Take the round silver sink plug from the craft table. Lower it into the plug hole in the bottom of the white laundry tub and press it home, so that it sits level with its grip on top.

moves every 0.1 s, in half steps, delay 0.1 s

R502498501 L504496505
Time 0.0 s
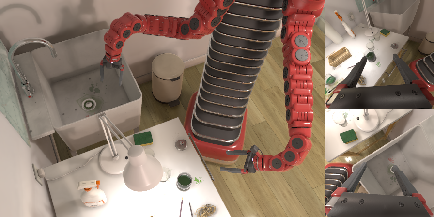C558 R448829487486596475403491523080e493778535 L579838390421556527540512591080e645775414

R505510494499500502500 L507494502500498500500
R507530483496500507500 L514488498500496500500e519478488
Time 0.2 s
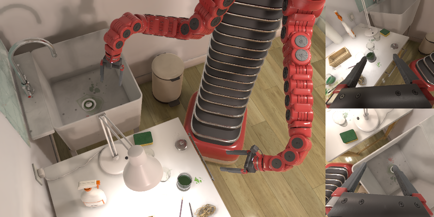C558 R448829487486596475403491523080e493778535 L579838390421556527540512591080e645775414

R515558466490500516500 L526478490500494500500e529462485
R522586447486500521500 L541470483500492500500
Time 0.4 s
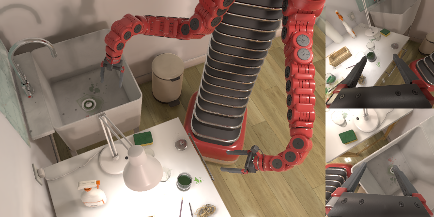C558 R448832485484595474403490523080e494779535 L580837390421556526538512592080e645773413

R533600429480500525500 L549466481500490500500
R543604416478498525500 L554462477500488500500
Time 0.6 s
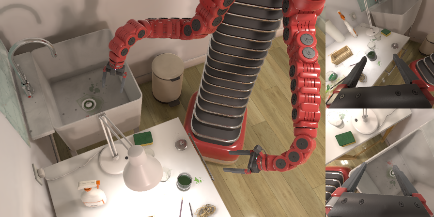C558 R449839481479593470404485523080e498784535 L583835388420556524536512592080e648770412

R559588405478492523500 L554460479500490500500
R574566394477488522490 L554462479500490500500
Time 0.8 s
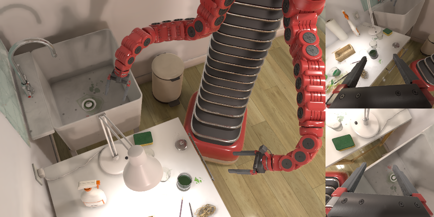C558 R453848474473590465405480524080e503791535 L587833386420556521533512594080e651765410

R591546388476484518500 L554460477500490500500
R607530390477482513482e561550481 L554462479500488500500
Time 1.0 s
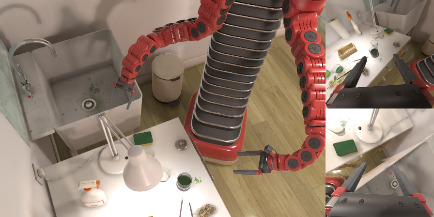C558 R458853466469586459405476522079e509797533 L591830384419556519531512594080e655760409

R618522395480482508500e564550476 L555462481500488500500
R628518405480480504492e576564467 L554460479498488501500
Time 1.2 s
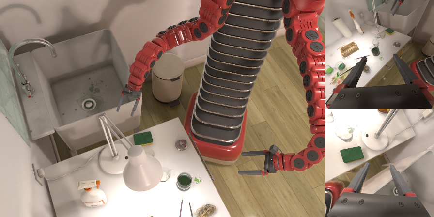C558 R467856456468582453405474519062e514801532 L595827383418556516527512595080e658757409

R634516413483480499500e591574456 L555464483500488500500
R638512424486480494492e593566455 L555464483500490500500
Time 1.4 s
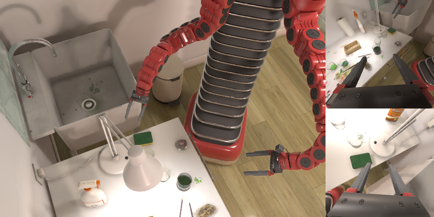C558 R477857449470579447405474515054e519806530 L600824381418556513524512596080e661753408

R641514436490480488500e583548462 L555462483500490500500
R646512445494478487493 L556462485500490500500
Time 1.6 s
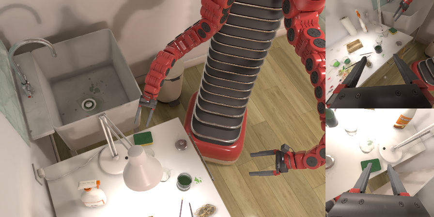C558 R488859443474578443404476511046e527812527 L604821379418556511521513597080e664749408

R651518452499478484500 L555462487500488500500
R652528464503478482500 L555462487500488500500
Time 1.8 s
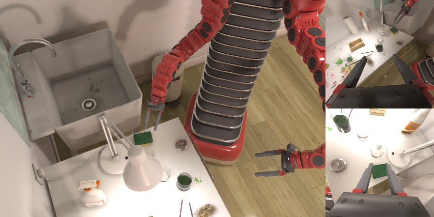C558 R499860438480578440402479505039e533814524 L609818378417556508518512598080e667746409

R647546474508480479500 L555462487500488500500
R641564482510480478500 L557462487500488500500
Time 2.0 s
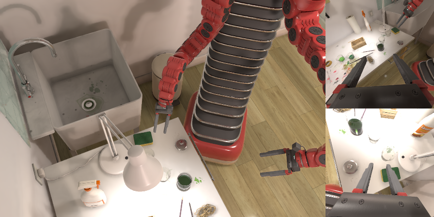C558 R511862435487579440401484500039e538816522 L613816377417556505515512598080e670743409

R624578487513484479500 L555464489500490500500
R607588495515488481500e531526472 L550466491500490500500
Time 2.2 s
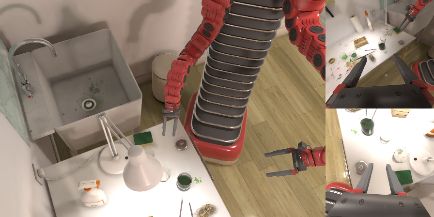C558 R522868434495581442401489494039e543818520 L617813376417556502511513599080e674740410

R585584499516490485500 L542470493500492500500
R565570501513494488500 L534474496500492500500
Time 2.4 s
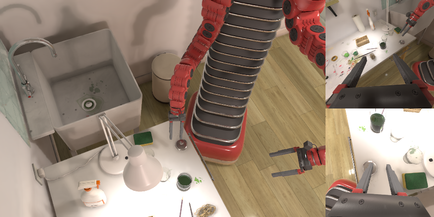C558 R531875433501584446401495491039e546820518 L622810375417556500509513599080e677738411

R542550502510496491500 L524482497
R524528503
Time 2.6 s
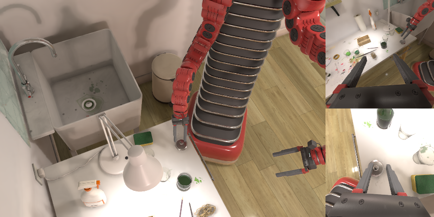C558 R535881433504586449401498489039e548822516 L624808374417556498506513599080e679736411

hold
hold
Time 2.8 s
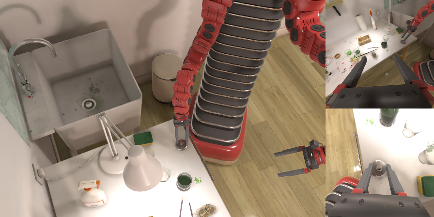C558 R537883433506586450401500488039e549823515 L625808374417556498506513599080e680735412

hold
hold
hold
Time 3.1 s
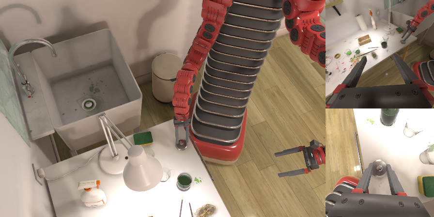C558 R538883433506587450401500488039e549823515 L625808374417556498506512599080e680735412

L499496504
R499496502
L499494504
hold
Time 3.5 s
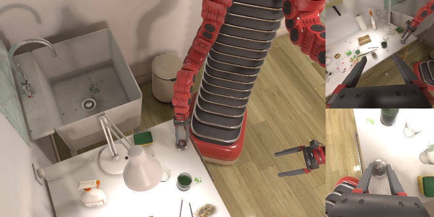C558 R537883433506587450401500488039e549823515 L625808374417556498506512599080e680735412

hold
R499498502 L499498502
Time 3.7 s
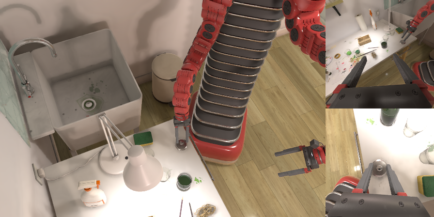C558 R537883433506587450401500488039e549823515 L625808374417556498506512599080e680735412

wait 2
R499506502
R499516502
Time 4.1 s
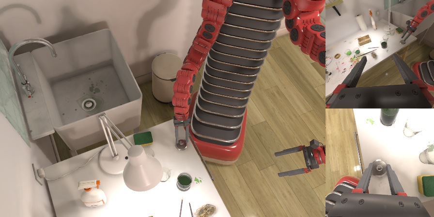C558 R537883433506587450401500488039e549823515 L625808374417556498506512599080e680735412

R499524502
R499528504
